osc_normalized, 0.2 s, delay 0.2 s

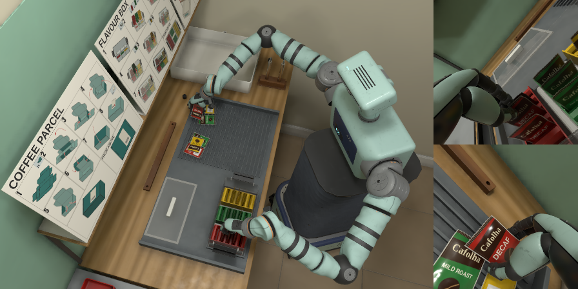R 601 -391 28, -13 8 -99, 87 -47 -16, 37, tips 13 17 104, 18 67 106, 4 68 105. L 615 207 108, 11 -2 -99, -88 47 -11, 0, tips 12 -33 104, 17 -44 106, 4 -44 106. Base. Camera 781 581 1343, -14 -50 -85, -97 23 2

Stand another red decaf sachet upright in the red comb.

[0.015, -0.009, 0.000, 0.004, 0.031, 0.000, 0.39, 0.000, 0.011, 0.002, 0.000, -0.014, 0.000, 0.001, -0.009, 0.000, 0.002, -0.002, -0.001, 0.000, 0.000, 0.000, 1.00, 0.000, 0.000, 0.000, 0.000, 0.000, 0.000, 0.000, 0.000, 0.000, 0.000, 0.000, 0.000]
